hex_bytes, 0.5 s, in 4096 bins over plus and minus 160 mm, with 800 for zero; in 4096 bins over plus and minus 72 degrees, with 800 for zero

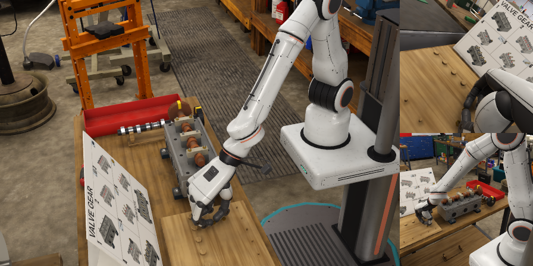R -13 949 936, 0 100 1, -85 0 -52, 0, tips 23 53 155, 27 78 157, 9 62 99, -14 58 88, -31 57 80. Base. Camera 958, -3 56 83, 100 5 0

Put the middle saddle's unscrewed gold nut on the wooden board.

7F380077B80280080EFFF7FD7D480B803831802800800800800800800800800800800800800
